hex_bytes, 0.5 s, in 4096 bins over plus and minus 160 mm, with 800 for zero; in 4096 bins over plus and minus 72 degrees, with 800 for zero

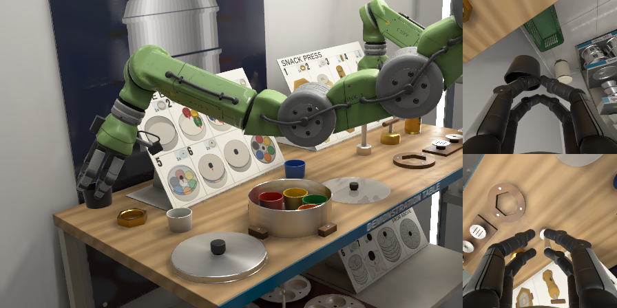R 375 416 1598, 0 100 0, -100 0 -1, 13, tips 18 -14 146, 18 14 147, -18 14 146, -18 -14 146. L -291 399 1044, -51 85 -13, 24 0 -97, 0, tips 18 5 145, 18 -7 146, -18 -4 145, -18 6 145. Base. Camera 562, -2 31 95, 100 6 0

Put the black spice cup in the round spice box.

808830803804802800E638008008008008008008008008008008008007E97FC83C8037FF800FFF800800800800800800800800800800800800812806800
